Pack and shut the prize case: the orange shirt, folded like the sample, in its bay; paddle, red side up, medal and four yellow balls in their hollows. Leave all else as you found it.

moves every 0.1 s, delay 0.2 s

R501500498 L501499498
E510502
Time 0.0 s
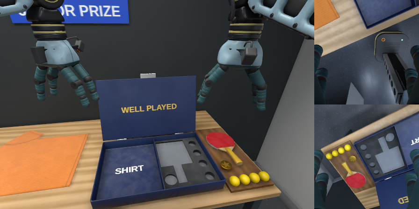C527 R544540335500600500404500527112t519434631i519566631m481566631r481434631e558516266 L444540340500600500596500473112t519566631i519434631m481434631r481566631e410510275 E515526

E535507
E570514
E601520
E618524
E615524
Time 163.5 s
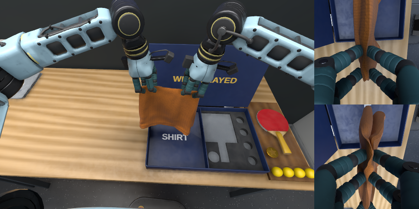C554 R526595330482598502490500400001t520494630i519512631m481509632r481492632e595554286 L493595333517599498490500401000t518506631i519490632m481490631r481509630e412554305 E506554

B501474509
B500480507
B500486505
B500491503
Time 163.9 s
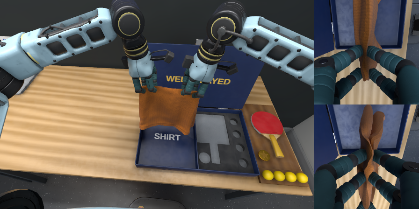C555 R526595330482598502490500400001t520495630i519512631m481509632r481492632e597554286 L493595333517599498490500401000t518506631i519490632m481490631r481509630e414554304 E506554

hold
hold
hold
hold
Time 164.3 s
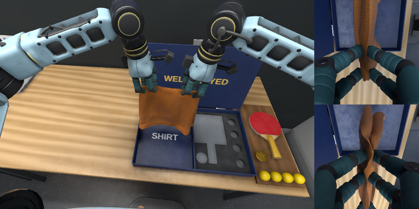C555 R526595330483598502490500400001t520495630i519512631m481509632r481492632e597554286 L493595333517599498490500401000t518506631i519490632m481490631r481509630e414554304 E506554

hold
hold
hold
hold
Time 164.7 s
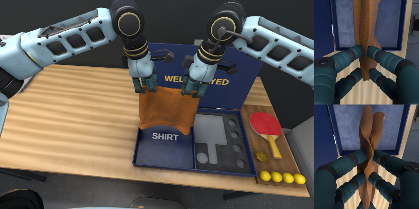C555 R526595330483598502490500400001t520495630i519512631m481509632r481492632e598554286 L494595333517598498490500401000t518506631i519490632m481490631r481509630e415554304 E506554

hold
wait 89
R500499502 L500499502
R501500505501500500500 L501500505
R502500510 L502500511501500500500
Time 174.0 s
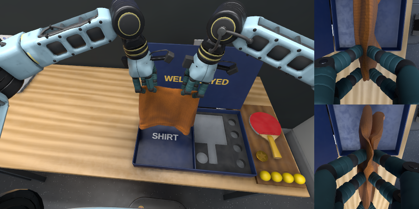C555 R526595330483598502490500400001t520494630i519512631m481509632r481492632e598554286 L494595333517598498490500401000t518506631i519490632m481490631r481509630e415554304 E506554

R503501515502499500500 L503501515502500500500
R504501519503499500500 L503501519503499500500
R504502522 L503502522503499500500
R504504525504500499500 L504504524503499500500
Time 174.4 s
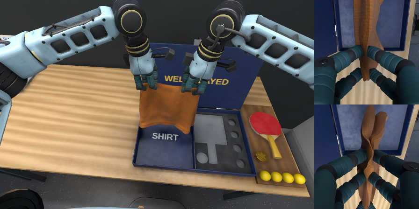C555 R527595334482598503491501400001t520494630i519512631m481509632r481492632e596554287 L494595338517598499490501401000t518506631i519490632m481490631r481509630e417554305 E506554

R504505526504500499500 L504506526504499500500
R504507526504500499500 L503508525504499499500
R504508525504499499500 L503509525504499499500
R503511524505500500500 L502511523504499499500
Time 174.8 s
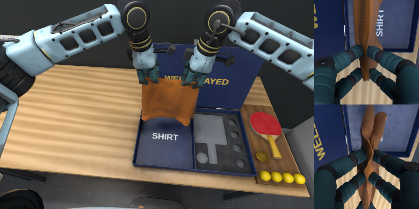C555 R528597343483598506491504401001t520494630i519512631m481509632r481492632e593554288 L496597346517598503491504401000t518506631i519490632m481490631r481509630e421555306 E506554

R502514523505500500500 L502514522505500500500
R502519522505500500500 L502519521505500500500
R502523520505500499500 L502523520505500500500
R502527516505500499500 L501527517505499499500
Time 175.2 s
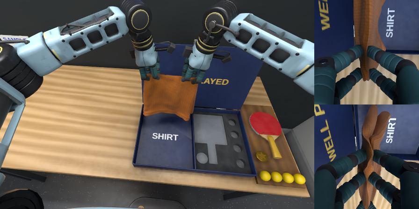C555 R529601351483598510491508401001t520494630i519512631m481509632r481492632e590556290 L497601354518598507491508401000t518506631i519490632m481490631r481509630e424556307 E506554

R501528512505500499500 L500529512505499499500
R501530506505500500500 L500530506505500499500e500510499
R500530501505500500500 L500530501505500499500
R500530496505500500500 L500530496504500500500
